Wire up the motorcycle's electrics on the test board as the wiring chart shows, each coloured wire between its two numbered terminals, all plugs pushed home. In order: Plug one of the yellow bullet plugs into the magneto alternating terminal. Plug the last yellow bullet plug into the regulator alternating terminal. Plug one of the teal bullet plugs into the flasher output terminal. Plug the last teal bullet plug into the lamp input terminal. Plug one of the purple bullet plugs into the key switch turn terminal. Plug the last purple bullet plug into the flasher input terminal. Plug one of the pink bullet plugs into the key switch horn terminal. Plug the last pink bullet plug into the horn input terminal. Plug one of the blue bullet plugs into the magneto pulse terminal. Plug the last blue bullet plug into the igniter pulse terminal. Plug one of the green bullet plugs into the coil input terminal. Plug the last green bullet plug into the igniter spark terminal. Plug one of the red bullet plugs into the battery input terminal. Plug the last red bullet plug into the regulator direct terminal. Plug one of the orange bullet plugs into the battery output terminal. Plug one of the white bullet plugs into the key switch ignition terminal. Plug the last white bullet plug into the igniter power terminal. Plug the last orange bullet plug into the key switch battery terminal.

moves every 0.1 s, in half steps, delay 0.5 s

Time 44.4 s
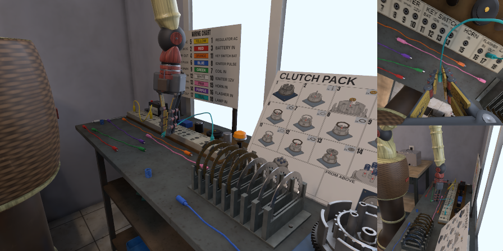C518 R479561429488599499590511458011e458392417

R539486463564542483500
R540492463557546471500
R540498463548548461500
R540502463538548453500
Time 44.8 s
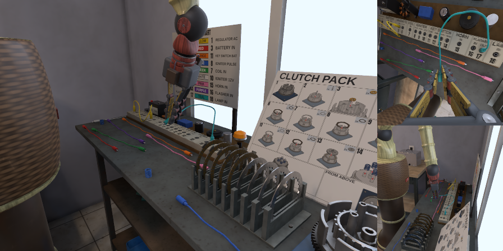C518 R484550424476590536578540452011e463389393

R544506465526546445500
R548512470511546436500
R554522478498542435500
R559532494488536438500
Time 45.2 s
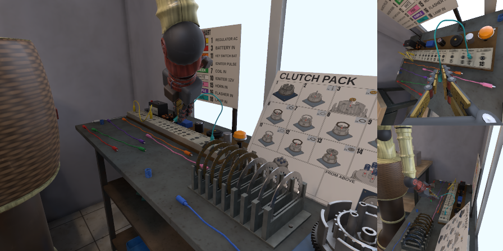C518 R492547417499566575570554453011e466399369

R562538508483528446500
R556542519484520459500
R546540521488512473500
R530530519494506485500
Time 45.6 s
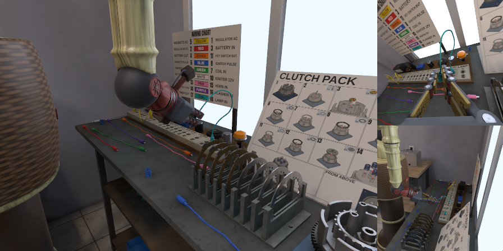C518 R501548411543542580571539441011e464415358

R516518511
R504506505
hold
hold
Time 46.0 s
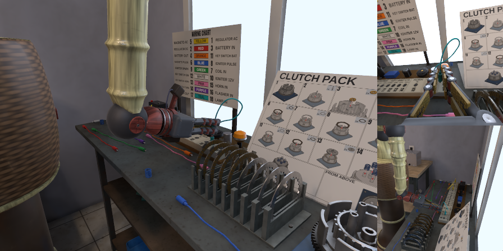C518 R514556412570528565567506426011e466433366

hold
hold
R496496502
hold
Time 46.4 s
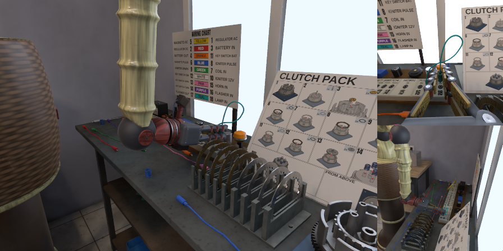C518 R519561414574525563565500424011e467439371

hold
hold
hold
R498502501
R500506500
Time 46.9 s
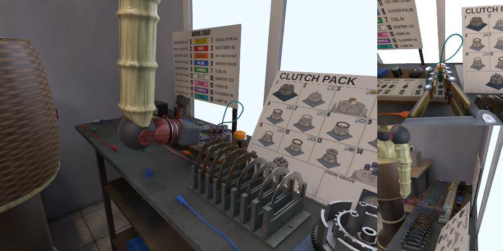C518 R518561414574525563565500424011e467439371

R500512500
R500512500
R498512501
R498508501
R497506499
R496508500
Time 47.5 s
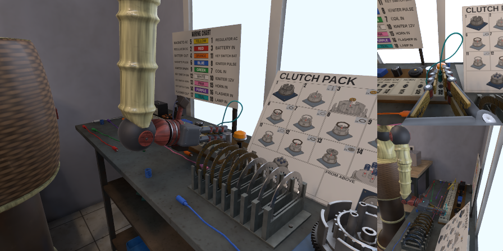C518 R518562414574525563565500424011e467440371

R496510500
R491514500
R491516500
R491520500
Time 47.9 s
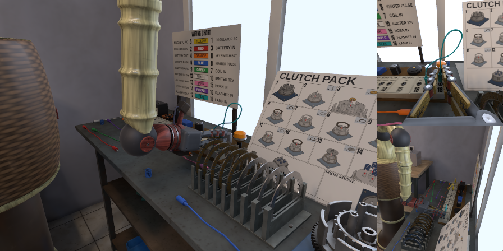C518 R519565415574525563565500424011e468443371

R489522500
R489520500
hold
hold
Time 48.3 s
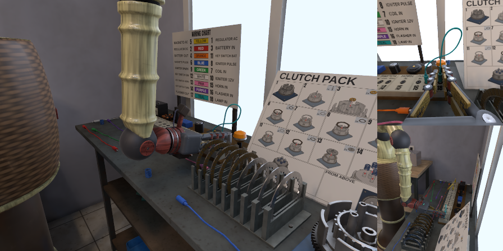C518 R519567414574524563565500424011e468446371

R494506501e474494505
R496500500
R496498500
R496498500
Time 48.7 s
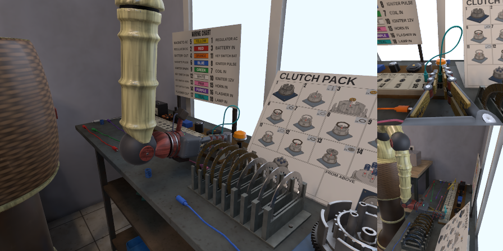C518 R519569414574522563565500424011e468449371

hold
hold
R496496500500500500500
hold
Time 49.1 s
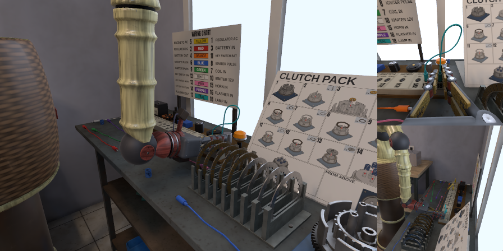C518 R519569414574524563565500424011e464448371

hold
hold
R497496499500500500510
R497496499500500500505
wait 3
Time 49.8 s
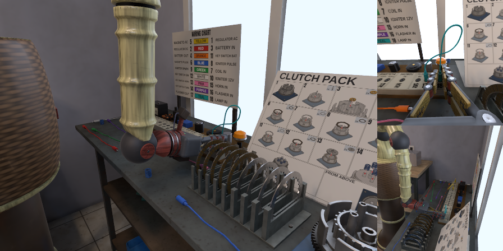C518 R519569414574525563565500424011e464447371

hold
R493496499
R483494490
R467488480501500502500
R448478466502500505500
R428468462505496511504
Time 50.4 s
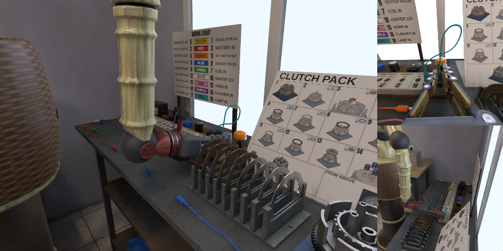C518 R519569414574525563565500424016e464447371

R412460464510490522500
R409456481515480533500
R417458504516468541500
R425464524511456545500
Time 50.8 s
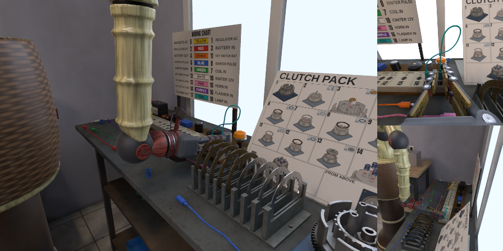C518 R516568412574525563565501424016e464446369

R433474541500444546500
R440478546488438542500
R443484549476436535500
R447486548468434527500
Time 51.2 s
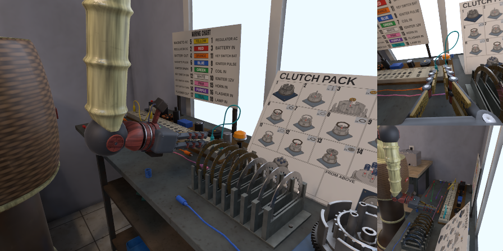C518 R500561406566531569568515428016e460435357

R451488548461434520500
R455490546452436510500
R455492546446436502500
R457492547446438496500
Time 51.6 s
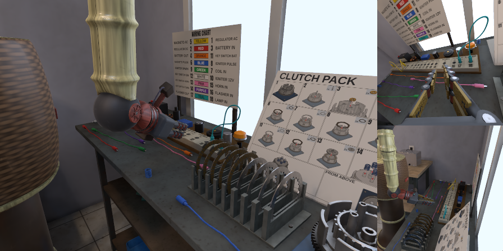C518 R486556412527545585580539454020e462420355

R457492547446438487500
R456494548447440480500
R455496551450440472500
R458496553456440465500
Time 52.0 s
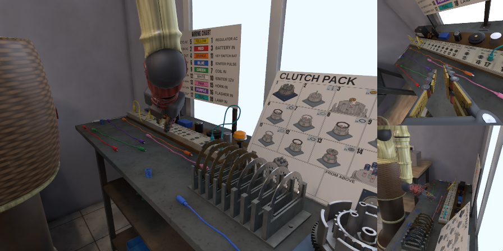C518 R476554421484567572588543480020e464405373

R460500553466444463500
R462502552476450465500
R460514553485454467500
R460524557491454469500
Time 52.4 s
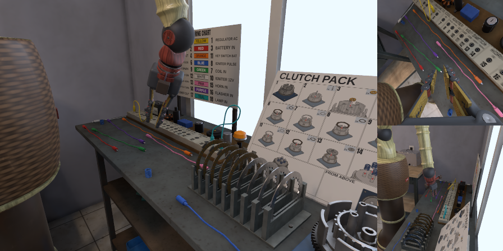C518 R468553430467589531594533505020e458392400

R455538557495458474500
R460546553498466481500
R469550538500476489500
R481542521
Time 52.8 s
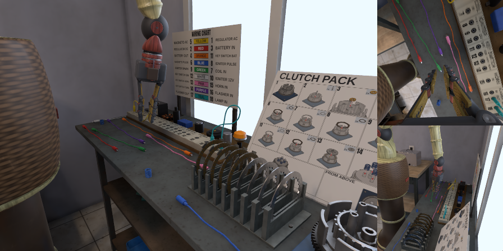C518 R460554440485599498592515535020e444385425

R491528508502496499500
R498512501
hold
R498496496
